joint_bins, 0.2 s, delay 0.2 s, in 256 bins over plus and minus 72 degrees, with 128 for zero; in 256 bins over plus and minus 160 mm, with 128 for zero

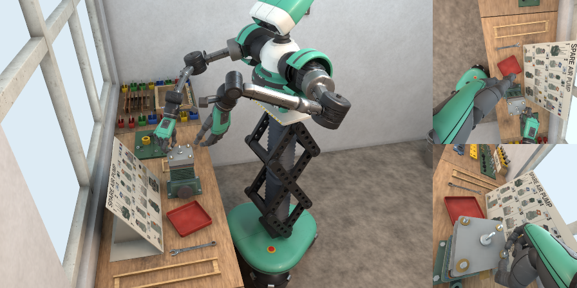R joints 74 25 -83 84 62 -54 21, 544 25 189, -1 -1 -100, 75 66 -1, 11, tips 17 28 107, 18 64 108, 6 43 69, -10 41 59, -22 41 53. L joints 95 71 -72 90 -69 91 -49, 501 301 450, 32 -85 -42, 8 -41 91, 10, tips 69 -88 87, 29 -109 120, 5 -116 127, -18 -110 121, -41 -93 104. Torso joints 381. Base. Camera 838 1257 1057, -31 -77 -56, -91 40 -4

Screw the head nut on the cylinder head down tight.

127 118 136 106 151 111 74 25 128 128 128 128 127 128 128 129 129 128 128 129 128 128 129 128 128 128 128 128 128 128 26 128 128 128 128 128 128 128 128 128 128 128 128 128 128 128 128 128 128 128
